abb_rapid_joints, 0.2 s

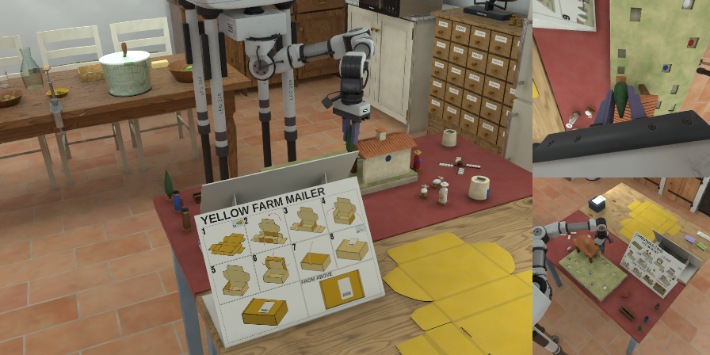R joints -54 104 88 94 76 92 36, 768 55 191, -1 0 -100, -97 -24 1, 23. Torso joints 632. Base. Camera 2059 -751 847, -82 33 -46, 40 92 -5
MoveAbsJ [-54.0,103.6,87.8,94.1,76.2,91.6,35.5], vmax, fine, tool0;
g_MoveTo 23.0;
Set_torso [632.5];
Set_base [0.0,0.0,0.0];

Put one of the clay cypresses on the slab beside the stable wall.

MoveAbsJ [-54.2,100.2,91.4,95.9,79.9,87.8,34.7], vmax, fine, tool0;
g_MoveTo 0.5;
Set_base [0.1,0.1,0.0];
